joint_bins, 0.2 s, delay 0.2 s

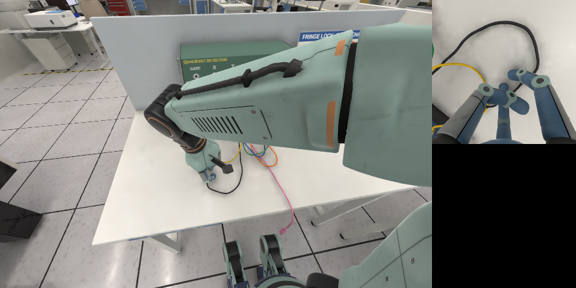R joints -42 -3 109 -25 74 -49, 333 170 878, 5 -29 -96, -16 94 -29, 25, tips 0 28 103, 14 8 147, -15 8 147. Torso joints 36. Base. Head -9 49. Camera 96 198 1276, 65 -10 -75, -15 -99 0

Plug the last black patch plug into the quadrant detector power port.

121 133 123 128 131 134 54 128 128 128 128 128 128 128 128 128 128 128 128 128 128 128
